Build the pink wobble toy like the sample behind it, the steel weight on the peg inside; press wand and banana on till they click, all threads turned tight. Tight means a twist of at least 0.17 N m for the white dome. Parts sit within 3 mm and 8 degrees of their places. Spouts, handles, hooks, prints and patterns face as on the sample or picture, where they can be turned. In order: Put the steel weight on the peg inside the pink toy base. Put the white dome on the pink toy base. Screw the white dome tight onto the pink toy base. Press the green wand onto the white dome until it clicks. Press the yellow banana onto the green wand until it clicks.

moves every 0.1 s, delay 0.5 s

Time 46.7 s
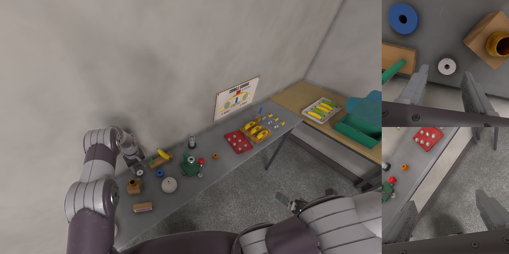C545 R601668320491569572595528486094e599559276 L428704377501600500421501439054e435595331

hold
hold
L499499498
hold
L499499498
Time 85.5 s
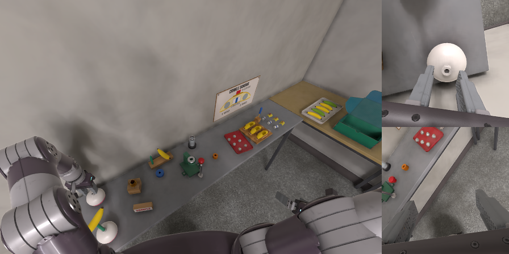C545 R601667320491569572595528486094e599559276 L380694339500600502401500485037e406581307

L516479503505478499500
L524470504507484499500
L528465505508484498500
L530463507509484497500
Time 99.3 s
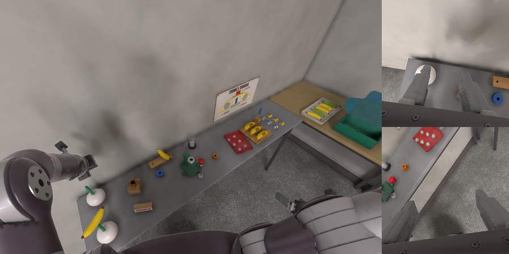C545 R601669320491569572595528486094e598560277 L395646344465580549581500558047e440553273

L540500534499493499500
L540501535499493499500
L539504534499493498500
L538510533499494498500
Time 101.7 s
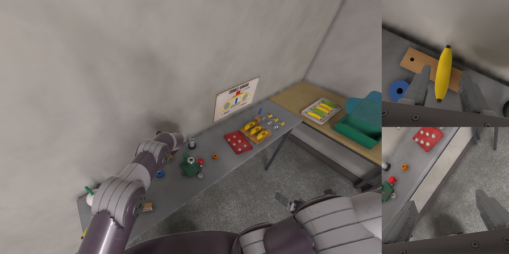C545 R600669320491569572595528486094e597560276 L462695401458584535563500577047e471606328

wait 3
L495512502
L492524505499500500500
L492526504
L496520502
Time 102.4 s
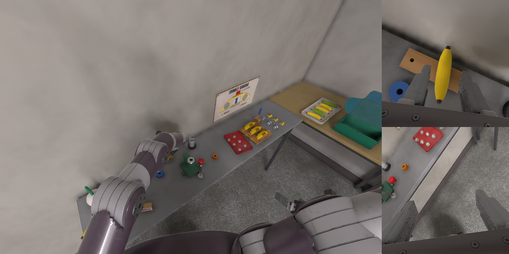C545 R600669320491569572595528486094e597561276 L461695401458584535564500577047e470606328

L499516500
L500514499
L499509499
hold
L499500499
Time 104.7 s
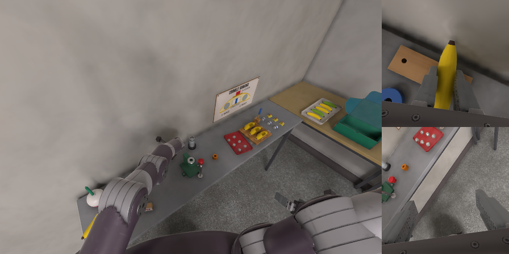C545 R601670320491569572595528486094e598561276 L459707403458584534564501577027e469624326

L497461458499514500500
L497462458499514500500
L494463459499514500500
L487465459499515500500
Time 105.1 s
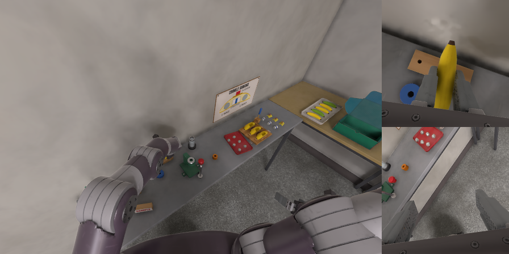C545 R600670319490569572595528486094e598561276 L458694394463584540572499569027e467605321

L478470461499516500500
L468477464499517500500
L462484469499516499500
L460492476499514499500
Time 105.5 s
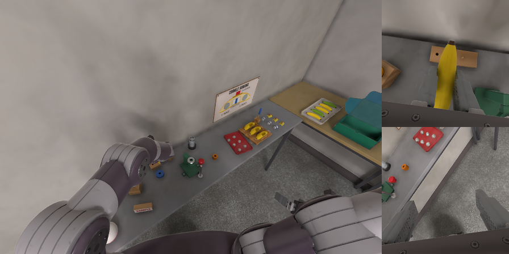C545 R601669320490569572595528486094e598561276 L458678378472583547585499552027e463583305

L460497481498512500500
L467500485498509500500
L476500489500506500500
Re499500500 L481499493501505500500e490495500
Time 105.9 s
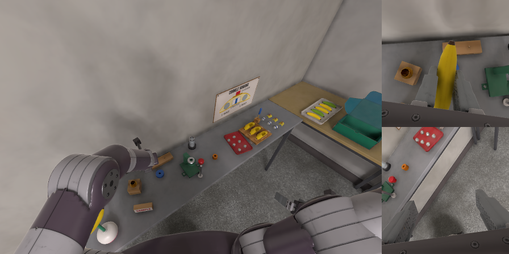C545 R601669320490569572595528486094e598561277 L450667364482583552594500534027e454569288

Re498500500 L483498494501504500500e490493504
L483499494500504500500
L483500493500505500500
L478500491500506500500
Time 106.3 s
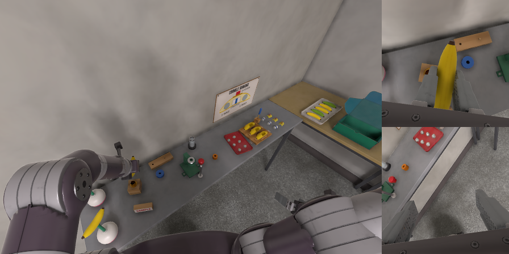C545 R601669320490569572595528486094e598561276 L433665355492585553599499515027e446564282

L466499487500509500500
L455499482500512500500
L450500480500514500500
L449501480500514500500
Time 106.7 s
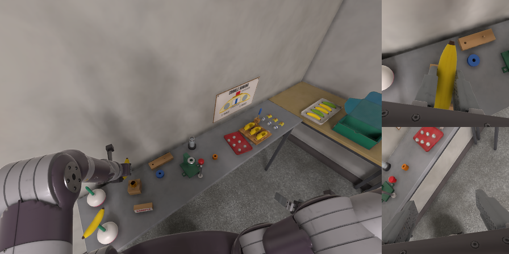C545 R601670320490569572595528486094e597562276 L426666352496584554600499509027e442562282

L449501480500514500500
L456505482500513500500
L473515488500511500500
L489519495500508500500
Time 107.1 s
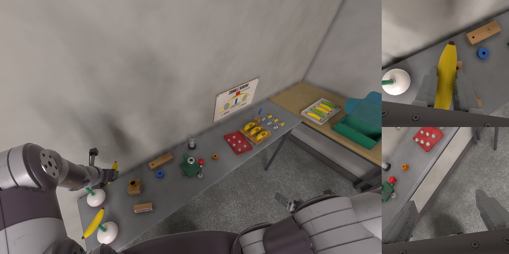C545 R601670320490569572595528486094e597562276 L411665346504584554600499494027e432559284

L498513499
L500504500500501501500
hold
hold
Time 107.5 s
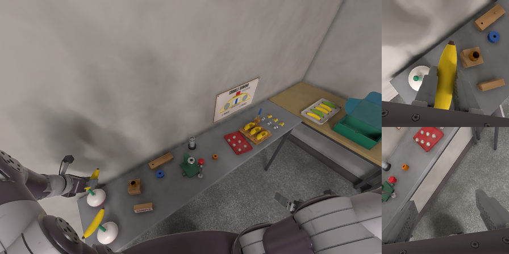C545 R601670320490569572595528486094e598562276 L392667338515584552597499474027e415561284

hold
hold
hold
hold
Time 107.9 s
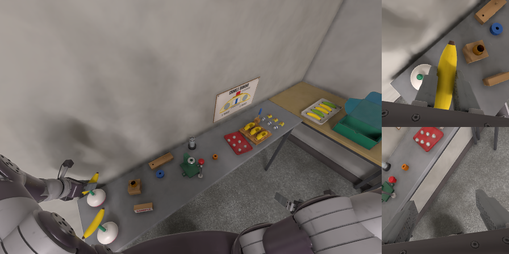C545 R601670320491569572595528486094e598562276 L391672338517584551595499469027e410566285

L501500500
hold
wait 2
Re494501499 L490501502e497507499
L481502504e492511501
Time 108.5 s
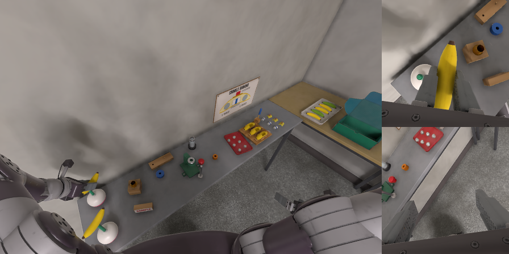C545 R601670320491569572595528486094e598562276 L391672338517584551595499469027e410566285

L476502505501500500500e488511502
L477502505e487509504
L483505504e489509504
L489505503e493508503
L495503501e497505502
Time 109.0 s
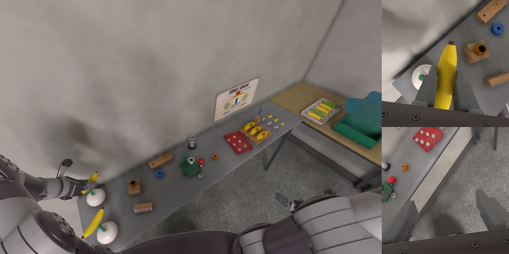C545 R601669320491569572595528486094e597561276 L390671338517584551595500469027e410566285

Le499502501
hold
L501500499
hold
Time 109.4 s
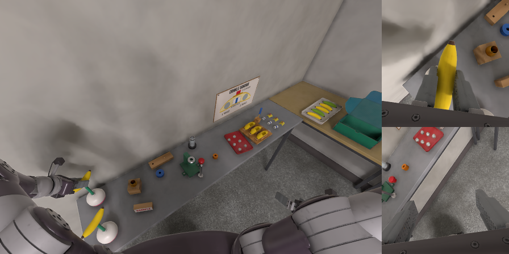C545 R601668320491569572595528486094e596560276 L380672340517584552595499469027e405569286

hold
hold
L500500500
L500502500
L500504500
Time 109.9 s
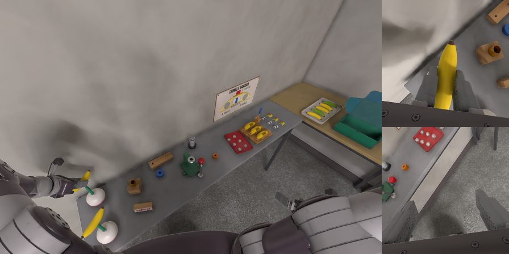C545 R601668320491569572595528486094e596560276 L380673341517584552595500469027e404570287

L500504499
L500504499
L500504499
L500505500
L500505500
L500505500
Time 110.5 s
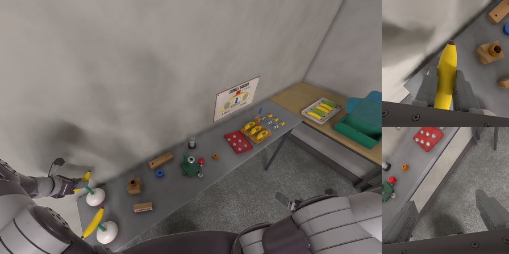C545 R601668320491569572595528486094e596560276 L380674341517584552595500469027e404571287

L501505499
L500499500
hold
L500500501
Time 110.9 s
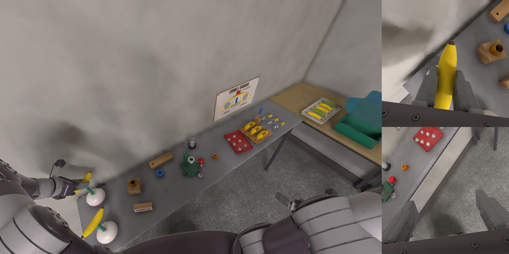C545 R601668320491569572595528486094e596560276 L380676341517584552595500469027e403572287

hold
hold
L500500499
hold
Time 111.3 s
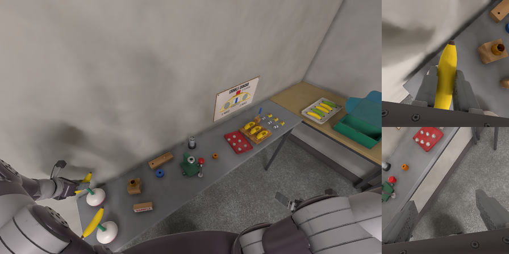C545 R601668320491569572595528486094e596560276 L379677341517584552595500469027e402573288

L500498499
L501495500
L500494500
hold
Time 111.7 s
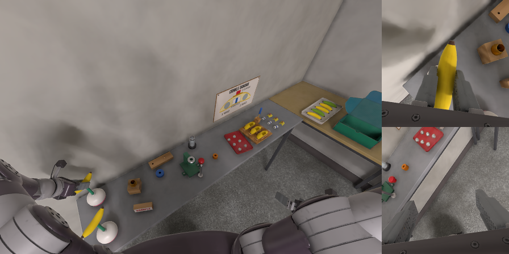C545 R601668320491569572595528486094e596560276 L380677341517584552595500469027e403573288

L500498499
hold
hold
hold
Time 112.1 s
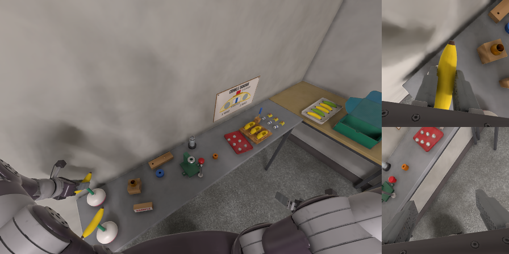C545 R601668320491569572595528486094e596560276 L380676341517584552595500469027e403573287

L500501499
L500503499500500500521
hold
hold
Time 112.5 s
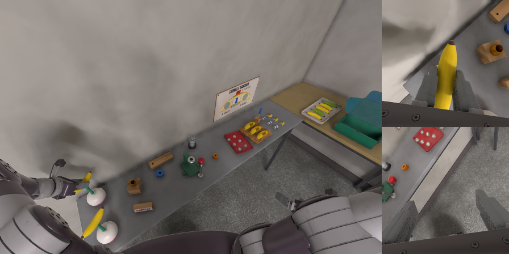C545 R601668320491569572595528486094e596560276 L380676341517584552595500469027e403572287

L500500500
L500498499
L498491492
L495482484
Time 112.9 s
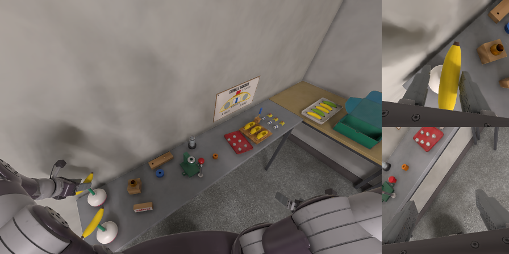C545 R601668320491569572595528486094e596560276 L380676341517584552595500469048e403573287

L493476479
L493472477
L492467476
L492465477
L495476485
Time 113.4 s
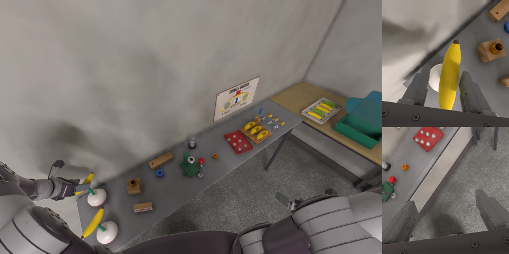C545 R601668320491569572595528486094e596560276 L379674338517584552595500469048e403572286

L499491494
L500499499
hold
hold
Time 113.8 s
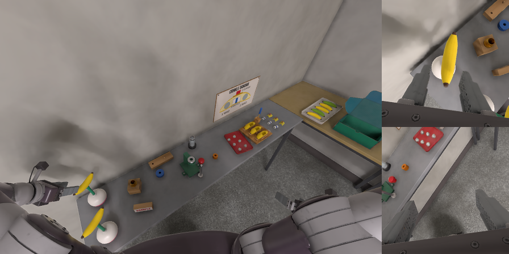C545 R601668320491569572595528486094e596560276 L376662329516584552595500469048e405563279

hold
hold
hold
hold
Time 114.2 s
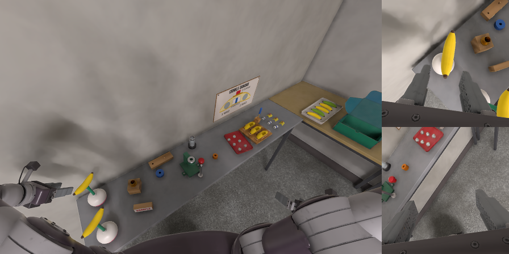C545 R601668320491569572595528486094e596560276 L375658326517584552595500469048e407559276

hold
hold
hold
hold
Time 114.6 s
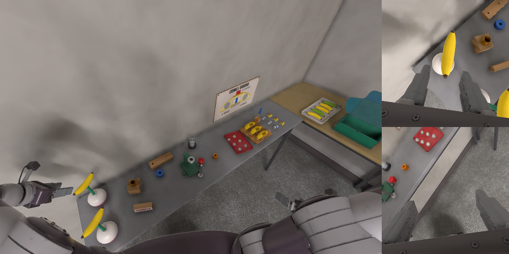C545 R601668320491569572595528486094e596560276 L375658326517584552595500469048e407559276

hold
hold
hold
hold
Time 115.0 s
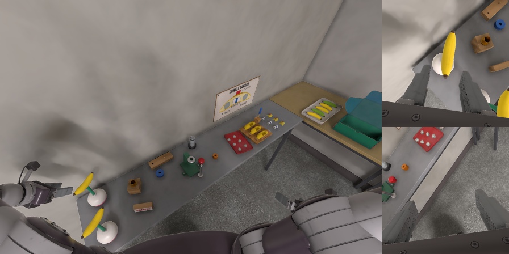C545 R601668320491569572595528486094e596560276 L375658326517584552595500469048e407559276

done
